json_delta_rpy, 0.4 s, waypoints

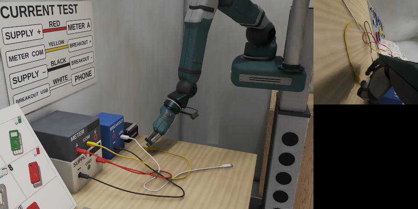R 384 441 846, 56 2 -83, -3 100 1, 10, tips 17 29 106, 18 65 107, 7 44 74. Base. Camera 44 1336 1330, 31 -89 -33, -94 -33 0

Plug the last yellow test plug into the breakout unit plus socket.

{"arm": {"position": {"x": -0.9, "y": -0.9, "z": -25.5}, "rotation": {"roll": -0.5, "pitch": -0.2, "yaw": 0.5}, "thumb": {"thumb_x": -0.1, "thumb_y": -0.1, "thumb_z": 0.0}, "index": {"index_x": -0.1, "index_y": 0.0, "index_z": -0.3}, "middle": {"middle_x": 0.0, "middle_y": 0.1, "middle_z": 0.2}}, "base": {"forward": 0.1, "left": 0.0, "turn_left": 0.0}}
